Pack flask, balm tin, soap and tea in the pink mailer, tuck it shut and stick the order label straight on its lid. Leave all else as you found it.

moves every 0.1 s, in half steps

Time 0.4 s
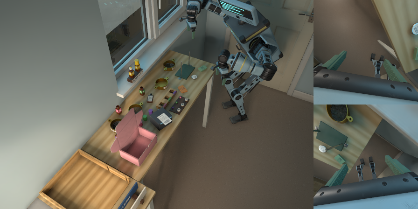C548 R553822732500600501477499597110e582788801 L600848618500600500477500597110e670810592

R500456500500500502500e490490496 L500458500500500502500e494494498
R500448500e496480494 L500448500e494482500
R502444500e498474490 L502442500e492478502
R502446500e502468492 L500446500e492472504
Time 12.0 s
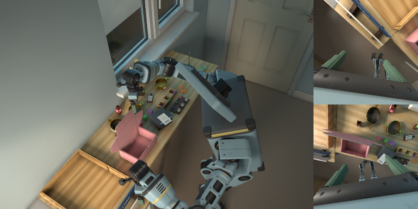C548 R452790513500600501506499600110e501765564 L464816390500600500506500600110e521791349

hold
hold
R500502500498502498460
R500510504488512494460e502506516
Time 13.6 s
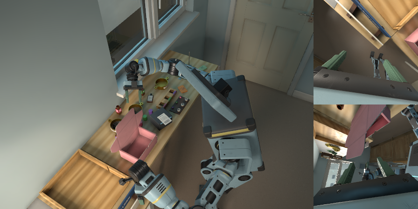C548 R447798523502557418595523518066e513792594 L464816390500600500506500600110e522791349

R484488528464546460500
R484486530464544460500e538522540
R484484532462544460500
R484484534462544458500
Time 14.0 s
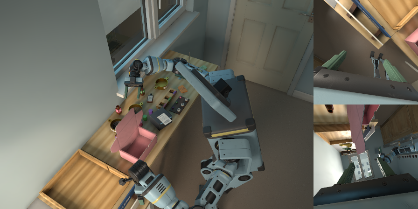C548 R444795530485534407598494482066e521798603 L464816390500600500506500600110e521791349

R482484536460540456500
R482486536460538456500
R480486536460538456500
R480486538458538456500
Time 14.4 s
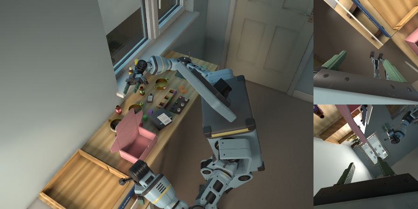C548 R440791538466514407581455463066e529802610 L464816390500600500506500600110e521791349

R482488540458536456500
R482492540458534456500
R480494540456532456500
R480498542454532456500
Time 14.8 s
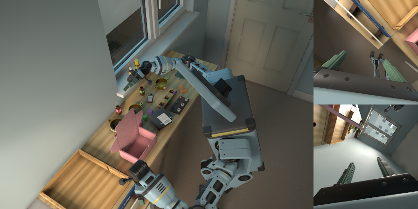C548 R436790546445500416551421467066e537803614 L464816390500600500506500600110e522791349

R480502544454532456500
R480506544452532458500
R482510546452530458500
R484514546452530458500
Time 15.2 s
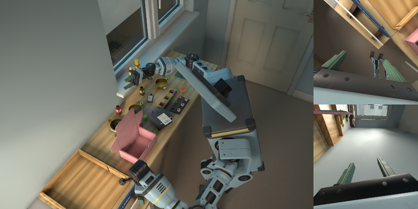C548 R432791556426494433516402491066e544803618 L464816390500600500506500600110e521791349

R484516546450530460500
R486522546450532460500
R486528548450532462500
R488530550450532464500
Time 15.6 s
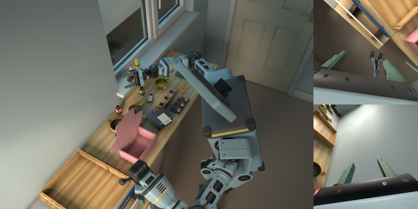C548 R429796566411496454490404528066e549800620 L464816390500600500506500600110e521791349

R492538550450532464500
R494538548448534464500
R498544548448534466500
R500548548450536468500
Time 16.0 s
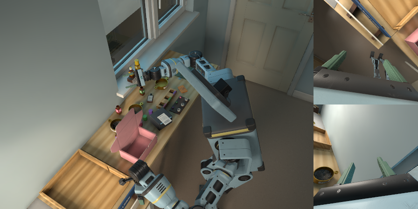C548 R428805577403507478479427565066e551799621 L464816390500600500506500600110e521791349

R504550548450538468500
R508552544448538468500
R510554544450540470500
R514558542452542472500
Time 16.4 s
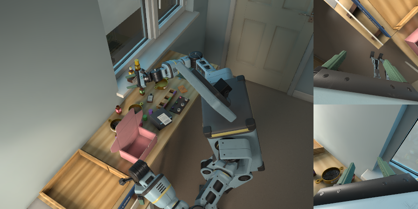C548 R430816587403526500490461592066e552801621 L464816390500600500506500600110e521791349

R518558540452544474500
R522558540452546474500
R526558538454546474500
R530558534454548474500
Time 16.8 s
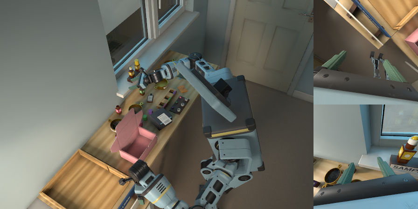C548 R435829595414547519519495598066e551803620 L464816390500600500506500600110e521791349

R532556530456550476500
R534554526458552476500
R538552522460554476500
R542548516462554476500
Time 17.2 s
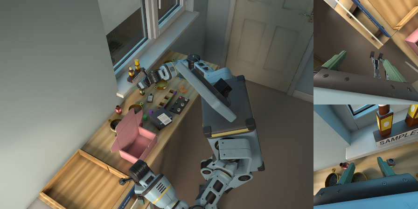C548 R443840600434569531556517581066e548805619 L464816390500600500506500600110e521791349

R544546512462556476500e482504492
R544542506464558476500
R546538502466558476500
R548534494468558476500
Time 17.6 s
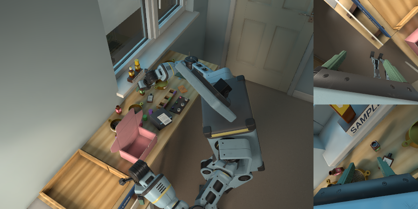C548 R453849601462587533587522544066e543807617 L464816390500600500506500600110e521791349

R548530490470558474500
R546524484472558472500
R544518480472556472500
R538512478476550476500e480502488
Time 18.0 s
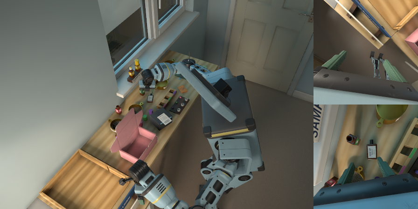C548 R462854598492597523600508500066e538810613 L464816390500600500506500600110e521791349

R530508482482538480500
R516502490492522488500
R506502496
hold
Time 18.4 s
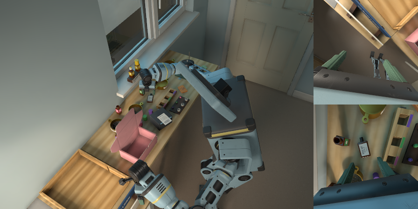C548 R465854596502598518599500486066e536810612 L464816390500600500506500600110e521791349

hold
R500520510
R500544520
R502564528
R500572530
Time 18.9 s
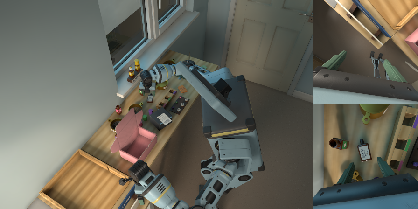C548 R466863599503598518599500486066e538812612 L464816390500600500506500600110e521791349

R502570528
R502560522
R502550516
R500540508
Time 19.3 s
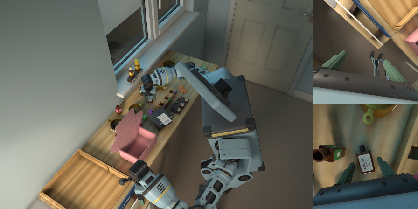C548 R466876604502598518599500486066e539816612 L464816390500600500506500600110e521791349

R500522502
hold
hold
R500504500498500500500
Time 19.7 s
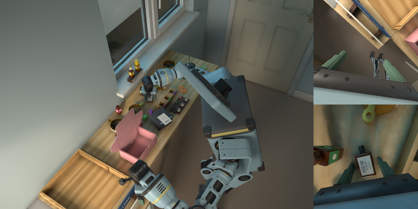C548 R466879604502598518599500487066e540817612 L464816390500600500506500600110e521791349

R500508500
hold
hold
R500504500500500500492
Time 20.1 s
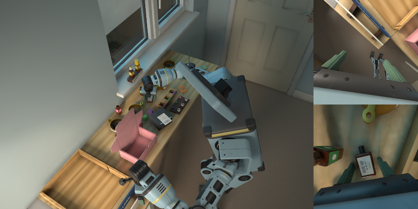C548 R466879604502599517599500486067e540817612 L464816390500600500506500600110e522791349

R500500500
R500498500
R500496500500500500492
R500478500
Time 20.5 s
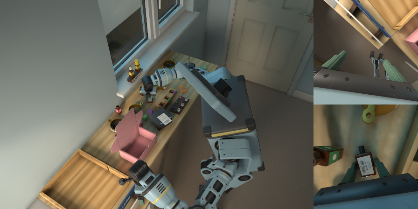C548 R466878604502599517599500486051e540817612 L464816390500600500506500600110e521791349

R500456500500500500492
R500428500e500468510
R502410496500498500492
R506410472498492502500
